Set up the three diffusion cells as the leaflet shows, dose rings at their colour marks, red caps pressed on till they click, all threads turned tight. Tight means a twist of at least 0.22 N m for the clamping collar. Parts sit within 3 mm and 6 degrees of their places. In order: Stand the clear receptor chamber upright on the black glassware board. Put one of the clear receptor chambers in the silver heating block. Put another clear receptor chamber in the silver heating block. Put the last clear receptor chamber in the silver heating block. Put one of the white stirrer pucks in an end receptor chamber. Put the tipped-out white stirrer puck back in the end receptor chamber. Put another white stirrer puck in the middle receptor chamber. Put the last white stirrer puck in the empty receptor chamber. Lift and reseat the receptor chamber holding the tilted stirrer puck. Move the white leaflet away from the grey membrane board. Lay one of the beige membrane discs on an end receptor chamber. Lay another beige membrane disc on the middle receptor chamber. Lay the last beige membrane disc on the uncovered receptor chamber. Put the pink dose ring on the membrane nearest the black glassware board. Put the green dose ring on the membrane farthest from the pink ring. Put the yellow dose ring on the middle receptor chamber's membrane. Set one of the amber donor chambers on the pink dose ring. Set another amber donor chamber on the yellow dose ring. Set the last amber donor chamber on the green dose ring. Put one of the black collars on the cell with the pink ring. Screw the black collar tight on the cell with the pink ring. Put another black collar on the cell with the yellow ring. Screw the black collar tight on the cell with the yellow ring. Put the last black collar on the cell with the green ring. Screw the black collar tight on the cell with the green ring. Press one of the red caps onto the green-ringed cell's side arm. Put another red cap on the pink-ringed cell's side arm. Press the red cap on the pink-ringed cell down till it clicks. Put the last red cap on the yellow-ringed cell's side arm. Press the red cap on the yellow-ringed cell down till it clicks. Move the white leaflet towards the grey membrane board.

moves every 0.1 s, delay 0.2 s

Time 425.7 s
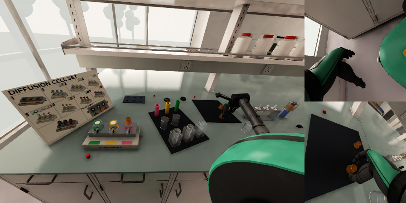C533 R640611392500600500558500581041t515519624i524575626m506575625r490540566l478539560e604571290 L424728205493598481546486412096t515512623i521394624m504394625r487393622l472396602e461602165 E468528

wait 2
Rt500506500i500494500m500495500
Rt500511500i500488500m500489500
Rt500512500i500487500m500488500
Rt500501500i500498500m500499500
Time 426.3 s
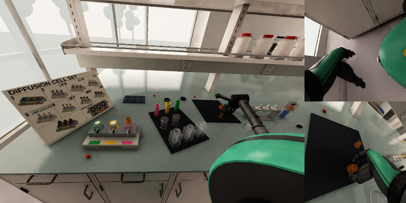C533 R640612392500600500558500581034t515522624i524571626m506572625r490540566l478539560e604571291 L424728205493598481546486412096t515512623i521394624m504394625r487393622l472396602e461602165 E468528

Rt500505499i499498499m500499499r500500499l501500499
Rt501509497i499496498m500497498r500500497l501500497
R500497500t501511497i499494498
R500491500i499493499m500496499r500500497l501500497
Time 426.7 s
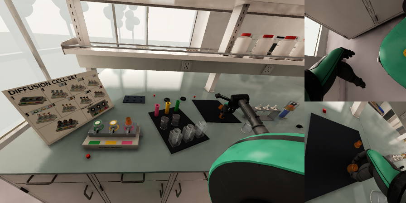C533 R640612392500600500558500581023t515528624i524565626m506566625r490540566l479539560e604571291 L424728205493598481546486412096t515512623i521394624m504394625r487393622l472396602e461602165 E468528

R496487499500497501500i499493498r500500497l501500497
R488486497500493501500m500496499r500500497
R475487493500490500500r500500497l500500498e505505487
R459486490500488500500
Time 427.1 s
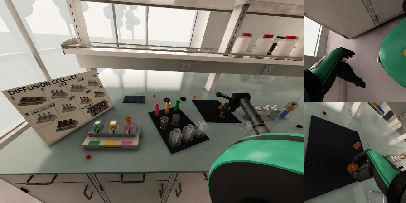C533 R639609392500600500556500583019t515530624i524564625m506564625r490540561l480539555e604571290 L424728205493598481546486412096t515512623i521394624m504394625r487393622l472396602e461602165 E468528

R448486487500488500500i499494499r500501497l500501498
R445487487500489500500
R444488487499491501500
R444489487499491501500i499494498r499501499l500501499
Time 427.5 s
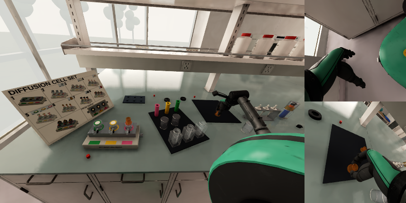C533 R622603388501600501542499591019t515530624i524564625m506564625r491541558l479540553e605576283 L424728205493598481546486412096t515512623i521394624m504394625r487393622l472396602e461602165 E468528

R444489486499492501500
R444489486499492501500e499503497
R443489487499492501500r500501499l500501499e499501500
R443489487500493501500e498500503
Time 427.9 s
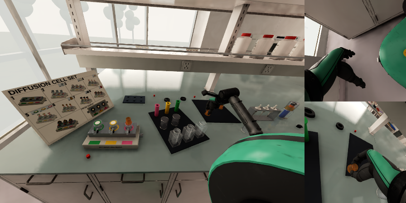C533 R602599384501600501532499595019t515530624i524564625m506564625r490541557l479541552e604579280 L424728205493598481546486412096t515512623i521394624m504394625r487393622l472396602e461602165 E468528

R444489487500493501500
R444489486499493501500
R444489486499493501500
R444489486500493500500
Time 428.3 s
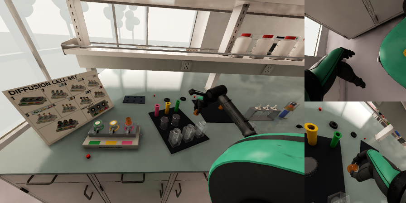C533 R576594378500600501521499598019t515530624i524564625m506564625r490542556l478542551e603579282 L424728205493598481546486412096t515512623i521394624m504394625r487393622l472396602e461602166 E468528

R444489487500493500500
R444489486499493501500e495489522
R444488486499492501500
R445489486500492501500
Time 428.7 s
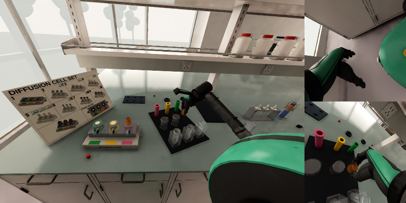C533 R556590373501600501512499599019t515530624i524564625m506564625r490542556l478542551e601577287 L424728205493598481546486412096t515512623i521394624m504394625r487393622l472396602e461602166 E468528

R445489486500492501500
R444489486500492501500
R444488486500492501500
R444488486500492501500
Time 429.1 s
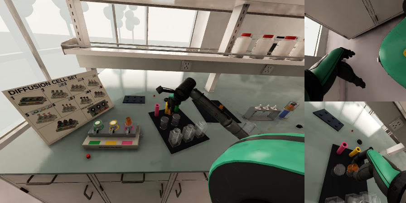C533 R530585366500600500500500600019t515530624i524564625m506564625r490542556l478542551e594573301 L424728205493598481546486412096t515512623i521394624m504394625r487393622l472396602e461602165 E468528

R444489486500491500500
R444489485500490500500
R445490485500490501500
R445490485500489501500
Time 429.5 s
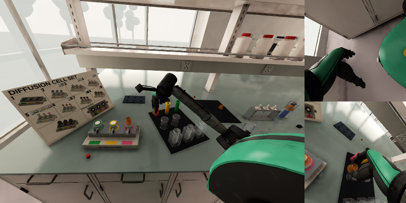C533 R510581362500600500490500600019t515530624i524564625m506564625r490542556l478542551e581575308 L424728205493598481546486412096t515512623i521394624m504394625r487393622l472396602e461602165 E468528

R445491484500488501500
R445493484500487501500
R445497484500486501500
R445501484500484501500
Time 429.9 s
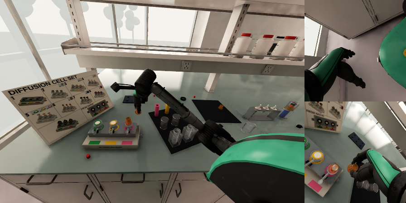C533 R484577355500600500473500596019t515530624i524564625m506564625r490542556l478542551e558576316 L424728205493598481546486412096t515512623i521394624m504394625r487393622l472396602e461602165 E468528

R451505486500484501500
R463508490501486501500
R476509494501490501500
R487506497500495501500
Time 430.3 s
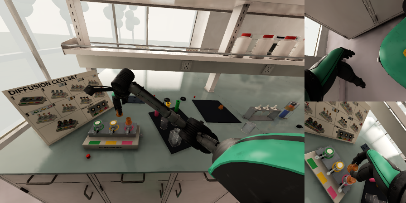C533 R463578349500600500452500588019t515530624i524564625m506564625r490542556l478542551e545575316 L424728205493598481546486412096t515512623i521394624m504394625r487393622l472396602e461602165 E468528

R495504498500498500500
R499501499500499500500
R500500500
R500499500500500501500
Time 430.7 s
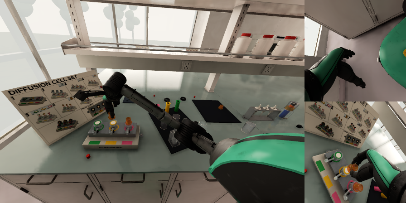C533 R458581347500600500446500584019t515530624i524564625m506564625r490542556l478542551e543576316 L424728205493598481546486412096t515512623i521394624m504394625r487393622l472396602e461602165 E468528

hold
hold
hold
R501501501
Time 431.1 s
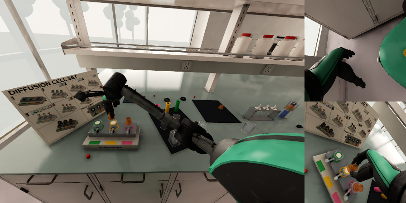C533 R457580347499600500446499584019t515530624i524564625m506564625r490542556l478542551e544576316 L424728205493598481546486412096t515512623i521394624m504394625r487393622l472396602e461602165 E468528

R501504501499500500500
R501505501
R500506500499500501500
R500506500
R500506500499500501500
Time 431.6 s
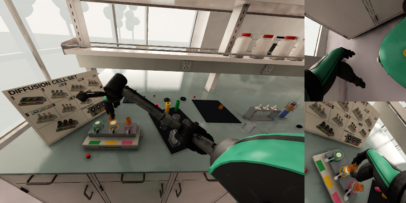C533 R458582348499600499446500584019t515530624i524564625m506564625r490542556l478542551e544576316 L424728205493598481546486412096t515512623i521394624m504394625r487393622l472396602e461602165 E468528

R501505501
R501506501
R500506501
R500506500
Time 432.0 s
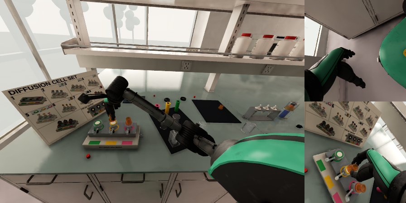C533 R458585348498600498446500584019t515530624i524564625m506564625r490542556l478542551e546578315 L424728205493598481546486412096t515512623i521394624m504394625r487393622l472396602e461602165 E468528

R500505500
R500506500500500501500
R500506500
R501505500
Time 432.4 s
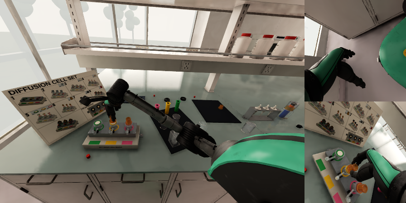C533 R458587348498600498446500584019t515530624i524564625m506564625r490542556l478542551e546579314 L424728205493598481546486412096t515512623i521394624m504394625r487393622l472396602e461602165 E468528

R500505500
R500505500
hold
R500499500
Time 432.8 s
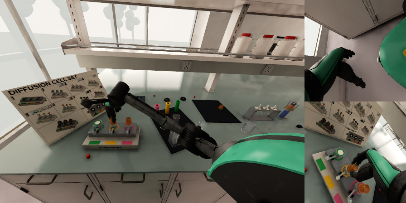C533 R458589348497600498446500584019t515530624i524564625m506564625r490542556l478542551e547580313 L424728205493598481546486412096t515512623i521394624m504394625r487393622l472396602e461602165 E468528

hold
R500500500
hold
hold
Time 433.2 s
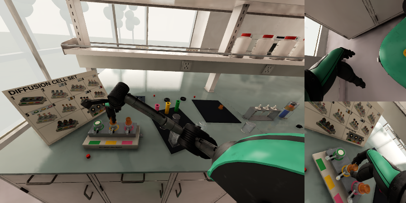C533 R458589348497600498446500584019t515530624i524564625m506564625r490542556l478542551e547580313 L424728205493598481546486412096t515512623i521394624m504394625r487393622l472396602e461602165 E468528

hold
Rt501507499i499496499r500501500
Rt500502500i500499500m500499500
Rt500499500i500501500m500501500r500499500
Ri500501500m500502500r500499500
Rt500499500i500502500m500502500
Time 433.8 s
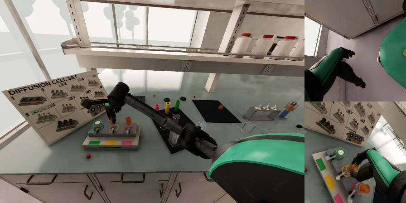C533 R458589348497600498446500584022t515528624i524565625m506565625r490542556l478542551e547580313 L424728205493598481546486412096t515512623i521394624m504394625r487393622l472396602e461602165 E468528

Rt500498500i500502500m500503500
Rt500494500i500506500m500505500r500500501l500499501
Rt500495500m500505500r500498503
Rr500499506l500499504
hold
R500498500r500500503l501499505
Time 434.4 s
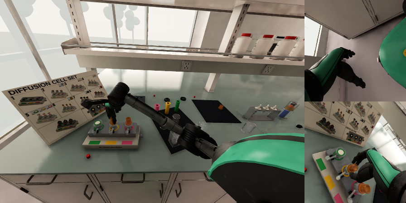C533 R458589348497600498446500584032t515523624i524570626m506570625r490541558l478541552e547580313 L424728205493598481546486412096t515512623i521394624m504394625r487393622l472396602e461602165 E468528

R500493500r500500502l501499504
R500487500r500500502l501499504
R500482500r500500502l500500502
R502481501r500500502
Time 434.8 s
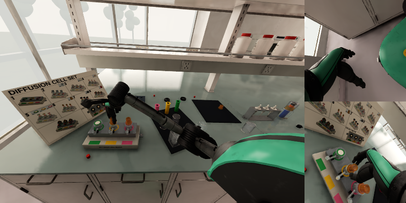C533 R458588348497600498446500584034t515522624i524571626m506571625r490540563l479539557e547579314 L424728205493598481546486412096t515512623i521394624m504394625r487393622l472396602e461602165 E468528

R510484506500504499500r500500502
R520489512500507499500
R533496520500509500500
R544504526500508500500
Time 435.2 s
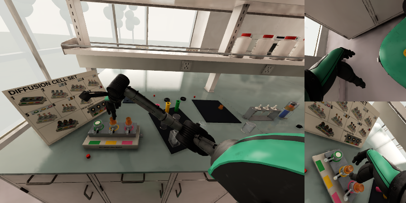C533 R461581350498600498449500586034t515522624i524571626m506571625r490540566l479539559e547576316 L424728205493598481546486412096t515512623i521394624m504394625r487393622l472396602e461602165 E468528

R549508529500508500500t500499500
R549508530500508499500
R548507529500508499500
R549506529500508499500
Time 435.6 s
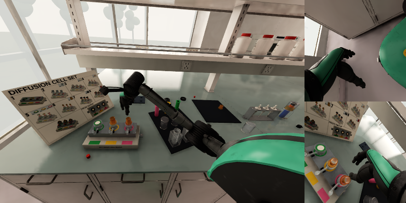C533 R476582359497600499458500591034t515522624i524571626m506571625r490540566l479539559e557577315 L424728205493598481546486412096t515512623i521394624m504394625r487393622l472396602e461602165 E468528

R549503528500509499500e534493495
R548500528500510499500
R539499523500509500500
R529499516500508500500
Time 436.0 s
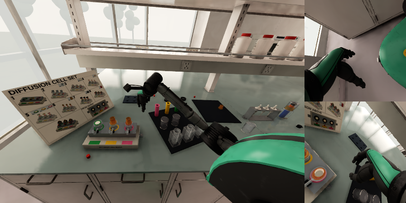C533 R496584370498600499469501595035t514522624i524571626m506571625r490540566l479539559e572576312 L424728205493598481546486412096t515512623i521394624m504394625r487393622l472396602e461602165 E468528

R515499508500505499500
R505499503
hold
hold
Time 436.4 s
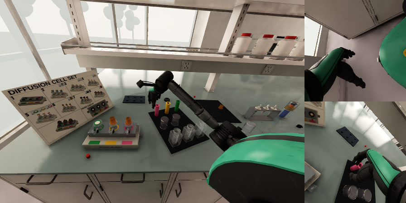C533 R509584377498600499480501598035t514522624i524571626m506571625r490540566l479539559e578573311 L424728205493598481546486412096t515512623i521394624m504394625r487393622l472396602e461602165 E468528

hold
B498495499
B494485498
B490475497
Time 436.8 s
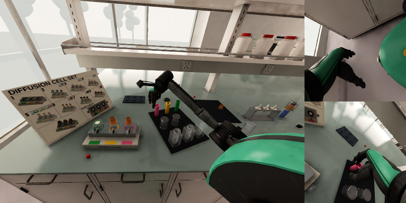C533 R509584377499600499480501598035t514522624i524571626m506571625r490540566l479539559e578573311 L424728205493598481546486412096t515512623i521394624m504394625r487393622l472396602e461602165 E468528

B486467496
B484461495
B483459495
B484460495
